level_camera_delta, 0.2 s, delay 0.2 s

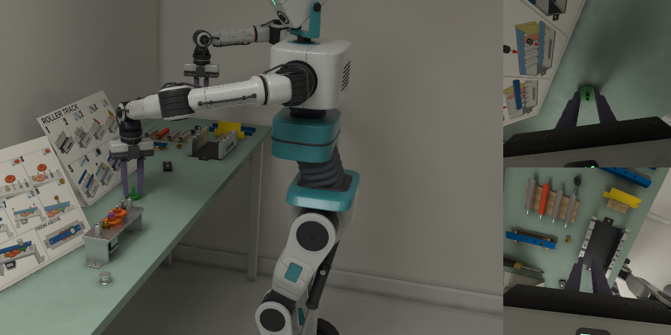R -173 535 2200, 0 100 0, 100 0 -6, 20. L -343 696 1695, 1 100 0, 92 -1 39, 34. Base. Camera 719, 1 33 94, 100 -4 0

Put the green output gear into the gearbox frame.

L500500500500500501466 B500500500
